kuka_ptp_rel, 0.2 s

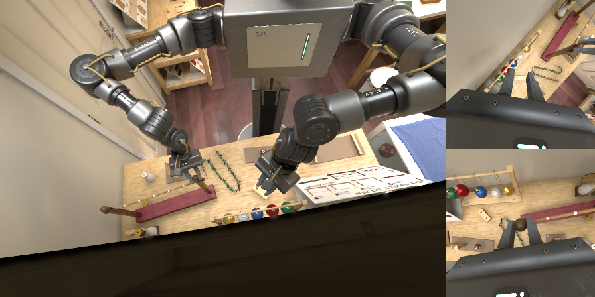R joints 105 53 -119 122 -52 -18 -50, 518 -297 324, 40 17 -90, 39 -92 0, 25. L joints 114 6 -105 95 -58 5 -43, 566 -36 455, 30 -30 -91, -71 -71 0, 26. Torso joints 922. Base. Camera 700 -60 1104, -36 -16 -92, -9 99 -14

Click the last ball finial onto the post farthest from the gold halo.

R: PTP_REL {A1 -0.69, A2 -0.04, A3 -0.07, A4 -0.29, A5 0.50, A6 -0.43, A7 -0.45}
R: GRIP(0.2)
L: PTP_REL {A1 0.00, A2 -0.03, A3 0.00, A4 -0.08, A5 -0.01, A6 0.05, A7 -0.04}
